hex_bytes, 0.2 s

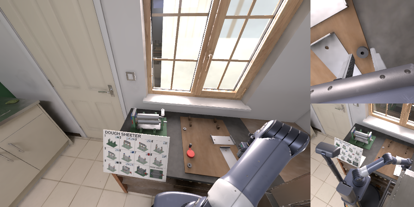R 626 751 359, -1 100 0, 98 1 -17, 40. Base. Camera 798, 0 61 79, 100 0 0

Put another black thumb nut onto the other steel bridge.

7FF7FD8B7800800800A35800800800
